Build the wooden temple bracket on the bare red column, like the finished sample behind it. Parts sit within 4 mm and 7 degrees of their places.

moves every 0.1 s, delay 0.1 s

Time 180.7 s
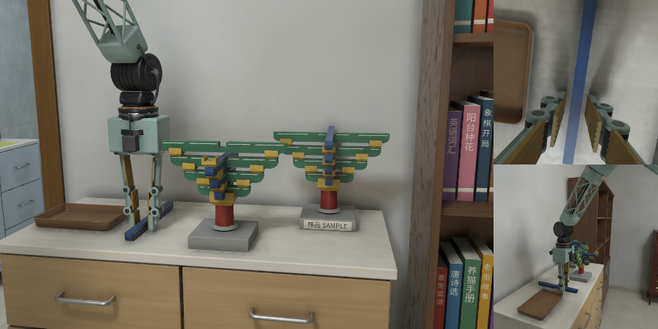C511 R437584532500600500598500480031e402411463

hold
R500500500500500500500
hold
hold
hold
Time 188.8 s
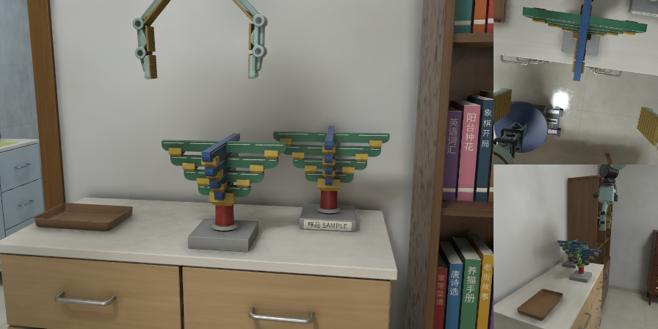C511 R478502475500600501598500481176e399370401

done
